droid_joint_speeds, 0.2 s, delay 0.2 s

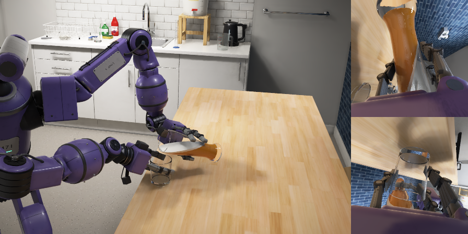R joints 113 6 -84 96 -142 32 -130, 328 478 976, 0 87 -49, -100 0 0, 73. L joints 49 132 -108 121 -88 -80 119, 363 581 1041, 100 2 -7, 6 37 93, 67. Torso joints 413. Camera 1446 -234 1680, -77 52 -36, 55 83 2

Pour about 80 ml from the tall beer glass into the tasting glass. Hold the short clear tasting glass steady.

[0.00, 0.00, 0.00, 0.00, 0.00, 0.00, 0.00, 0.58, 0.00, 0.04, 0.01, 0.04, 0.02, -0.01, -0.19, 0.62, 0.000]
